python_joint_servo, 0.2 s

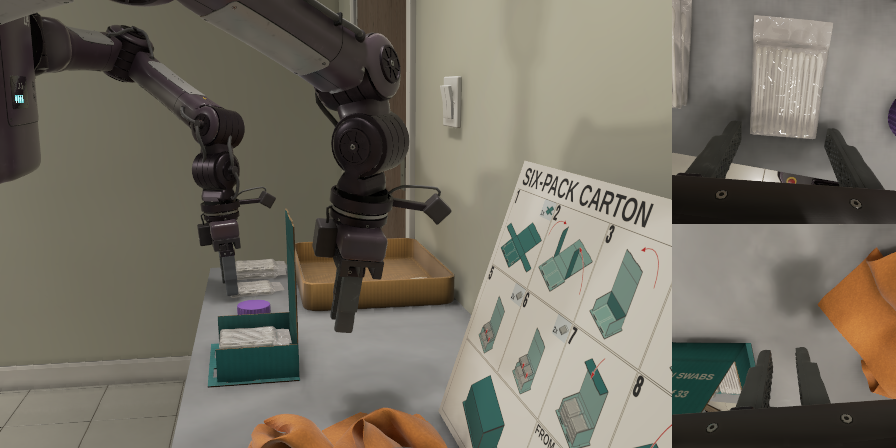R joints 104 39 -122 87 -65 24 -40, 510 -205 110, -13 17 -98, -4 -98 -17, 21. L joints 93 64 -123 114 -59 -14 -41, 397 293 22, 7 0 -100, 5 -100 0, 76. Torso joints 745. Base. Camera 359 -986 373, 18 97 -19, 98 -19 -2
right.servo_j([1.807, 0.676, -2.127, 1.518, -1.126, 0.413, -0.693])
right.gripper.move(0.021)
left.servo_j([1.628, 1.124, -2.148, 1.987, -1.022, -0.238, -0.720])
left.gripper.move(0.076)
torso.move(0.745)
base.move(0.000, 0.000, 0.000)

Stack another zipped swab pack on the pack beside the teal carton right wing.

right.servo_j([1.805, 0.676, -2.127, 1.517, -1.125, 0.412, -0.694])
left.servo_j([1.600, 1.116, -2.141, 1.970, -1.007, -0.244, -0.730])
